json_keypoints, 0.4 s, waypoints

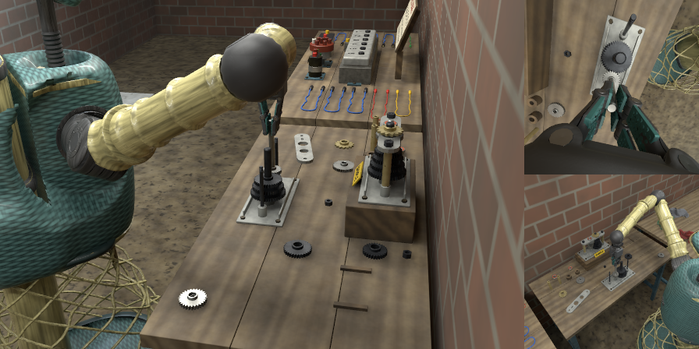R 522 -243 209, 0 0 -100, -72 70 0, 9. Base. Camera -232 -1479 784, 45 77 -44, 86 -51 -3
{"arm": {"points": [522.4, -243.4, 329.5, 532.9, -253.2, 209.4, 511.8, -232.7, 209.5]}, "base": [0.0, 0.0, 0.000]}

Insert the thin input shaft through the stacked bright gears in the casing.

{"arm": {"points": [522.5, -243.4, 319.8, 529.7, -249.8, 199.8, 515.4, -235.9, 199.8]}, "base": [0.2, 0.0, 0.000]}
